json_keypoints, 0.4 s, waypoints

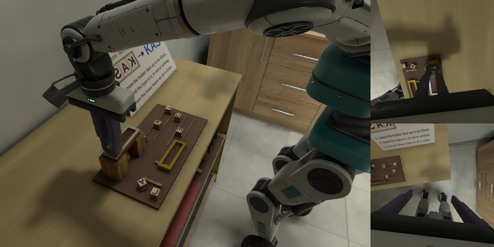R 366 72 297, 0 0 -100, 0 -100 0, 128. L 394 610 110, 0 0 -100, 96 29 0, 18. Base. Camera 34 807 545, 44 -59 -68, -76 -64 5
{"right": {"points": [365.6, 71.8, 416.9, 365.7, 145.8, 296.9, 365.7, -2.2, 296.9]}, "left": {"points": [393.9, 610.3, 230.1, 411.9, 615.3, 110.0, 375.5, 604.5, 110.1]}, "base": [0.0, 0.0, 0.000]}

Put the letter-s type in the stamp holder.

{"left": {"points": [393.9, 610.3, 230.1, 417.6, 617.3, 110.0, 369.8, 602.6, 110.1]}, "base": [-0.4, 0.0, 0.000]}
